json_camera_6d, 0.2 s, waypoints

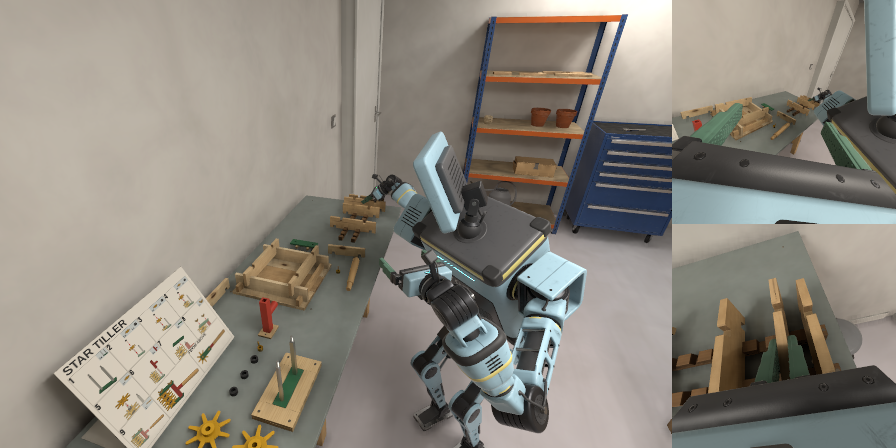R 160 -131 2041, -73 44 52, 31 -46 83, 13. L 173 90 914, -33 -39 86, 94 -14 29, 110. Base. Camera 927, -1 -88 -48
{"right": {"position": [0.160, -0.131, 2.041], "rotation": [-0.609, -0.768, -0.196, 0.313, -0.461, 0.830], "gripper": 0.013}, "left": {"position": [0.173, 0.090, 0.914], "rotation": [-0.009, -0.909, -0.416, 0.945, -0.144, 0.294], "gripper": 0.110}, "base": [0.000, 0.000, 0.000]}

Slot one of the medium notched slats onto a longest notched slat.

{"right": {"position": [0.160, -0.133, 2.040], "rotation": [-0.610, -0.768, -0.196, 0.314, -0.461, 0.830], "gripper": 0.000}, "left": {"position": [0.173, 0.090, 0.914], "rotation": [-0.012, -0.909, -0.416, 0.945, -0.146, 0.293], "gripper": 0.110}, "base": [0.000, 0.000, 0.000]}
